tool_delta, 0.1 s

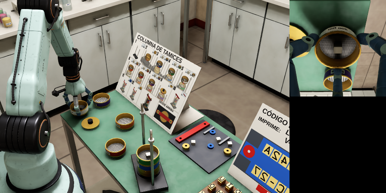R -327 883 1139, 0 100 0, -12 0 99, 73, tips 0 -44 146, 38 22 147, -39 22 146. Base. Camera 922, -2 59 81, 100 4 0

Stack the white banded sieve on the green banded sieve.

R493485468499499502485t500513498i484491496m516491496 B500500500
